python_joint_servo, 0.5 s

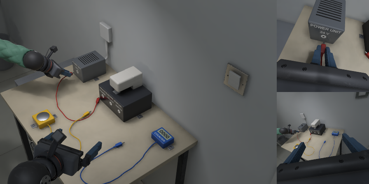R joints 52 43 -25 130 -107 66 13, 676 -109 388, 53 78 -33, 82 -57 -2, 110. L joints 107 93 -121 122 -145 57 74, 662 645 62, 66 32 -68, 44 -90 -1, 13. Torso joints 584. Camera 689 -754 1082, 18 75 -64, 97 -22 1
right.servo_j([0.905, 0.743, -0.429, 2.277, -1.860, 1.151, 0.233])
right.gripper.move(0.110)
left.servo_j([1.862, 1.628, -2.112, 2.123, -2.526, 0.996, 1.291])
left.gripper.move(0.013)
torso.move(0.584)

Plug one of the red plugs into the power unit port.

right.servo_j([0.905, 0.743, -0.428, 2.279, -1.861, 1.152, 0.234])
left.servo_j([1.856, 1.618, -2.110, 2.095, -2.518, 0.973, 1.279])
left.gripper.move(0.001)
